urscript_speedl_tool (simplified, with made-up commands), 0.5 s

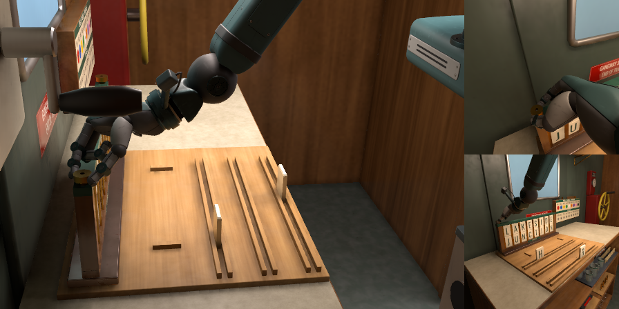R -205 391 739, -39 65 -66, -86 0 51, 10, tips 14 28 124, 16 63 126, 7 44 65. Base. Camera 597, 1 43 90, 100 -3 0

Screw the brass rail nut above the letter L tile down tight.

speedl(in_tool([0.003, 0.002, 0.004, 0.18, -0.51, -0.24]), a=5)
rq_move(255)
set_thumb([-0.006, -0.027, 0.007])
set_index([-0.004, 0.029, 0.010])
set_middle([0.000, 0.002, -0.003])
set_base([0.000, 0.000, 0.000])
